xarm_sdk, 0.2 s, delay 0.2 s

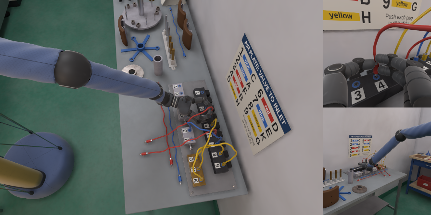R 248 -1307 89, -15 -98 -11, -99 16 -6, 1, tips 0 -16 160, 15 4 161, -15 12 161. Base. Camera -252 -1130 1041, 46 7 -88, 13 -99 -1
arm.set_servo_cartesian([248.1, -1306.7, 89.0, -151.7, -82.5, -127.3])
arm.set_gripper_position(7)
arm.move_thumb(0.0, -15.5, 160.1)
arm.move_index(15.2, 4.4, 160.7)
arm.move_middle(-15.2, 12.1, 161.2)
base.move(0.0, 0.0, 0.0)

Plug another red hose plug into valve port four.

arm.set_servo_cartesian([248.0, -1309.9, 84.6, -152.2, -81.1, -126.8])
arm.set_gripper_position(0)
arm.move_thumb(0.0, -9.3, 156.4)
arm.move_index(15.2, 0.2, 158.5)
arm.move_middle(-15.2, 7.0, 158.9)
